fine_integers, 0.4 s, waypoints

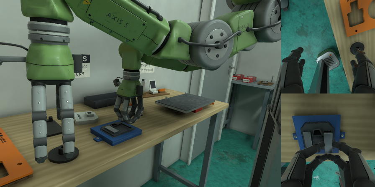R 378 140 60, 0 -1 -100, -26 -97 1, 15, tips 18 -15 146, 18 17 146, -18 4 141, -18 -6 142. L 327 493 164, 0 0 -100, 82 -58 0, 126, tips 18 74 147, 18 -74 147, -18 -74 147, -18 74 147. Base. Camera 53 697 318, 44 -86 -24, -88 -47 7
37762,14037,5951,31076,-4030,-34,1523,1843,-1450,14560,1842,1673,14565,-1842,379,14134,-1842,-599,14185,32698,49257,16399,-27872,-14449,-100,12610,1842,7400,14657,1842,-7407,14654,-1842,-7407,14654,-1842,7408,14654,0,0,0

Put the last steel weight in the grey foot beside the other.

37792,13942,5596,31112,-4055,27,81,1843,1188,13179,1842,-2132,12372,-1842,-2069,12555,-1842,1948,12609,32679,49230,16417,-27862,-14444,-106,12610,1842,7400,14657,1842,-7408,14653,-1842,-7408,14653,-1842,7408,14654,14,12,1
